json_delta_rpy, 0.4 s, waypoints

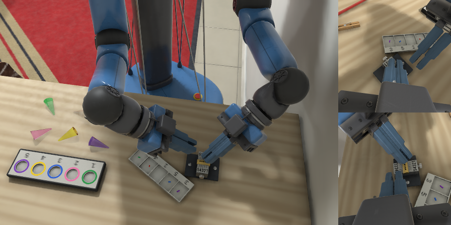R 584 -218 59, 39 66 -64, 84 -55 -6, 6. L 628 -189 59, 5 -78 -63, -100 -7 1, 2. Camera 840 -395 635, -51 25 -82, 45 89 0

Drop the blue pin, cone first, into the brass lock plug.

{"right": {"position": {"x": 34.6, "y": -62.2, "z": -8.0}, "rotation": {"roll": -7.5, "pitch": 1.7, "yaw": 5.7}, "grip": 0.09}, "left": {"position": {"x": 0.1, "y": -0.3, "z": -0.2}, "grip": 0.06}}
